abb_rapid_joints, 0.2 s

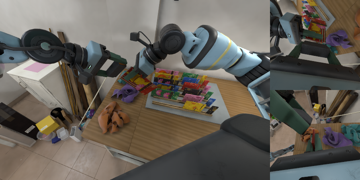R joints 109 51 -70 115 93 -62 -3, 510 -113 236, 27 61 -74, 91 -41 0, 3. L joints 149 23 -118 103 -40 18 -141, 516 -74 284, 19 -79 -58, 27 61 -75, 74. Torso joints 403. Base. Camera 189 -28 508, 64 -23 -73, -34 -94 0
T_ROB_R: MoveAbsJ [109.2,51.0,-70.3,115.4,93.0,-62.3,-2.5], vmax, fine, tool0;
T_ROB_R: g_MoveTo 3.3;
T_ROB_L: MoveAbsJ [148.9,22.6,-118.3,102.6,-40.1,17.9,-140.7], vmax, fine, tool0;
T_ROB_L: g_MoveTo 74.1;
Set_torso [403.1];
Set_base [0.0,0.0,0.0];

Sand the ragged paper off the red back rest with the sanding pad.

T_ROB_R: g_MoveTo 0.0;
T_ROB_L: MoveAbsJ [149.0,21.0,-119.3,102.9,-40.6,15.4,-139.5], vmax, fine, tool0;
T_ROB_L: g_MoveTo 64.2;
Set_base [0.0,0.1,0.0];
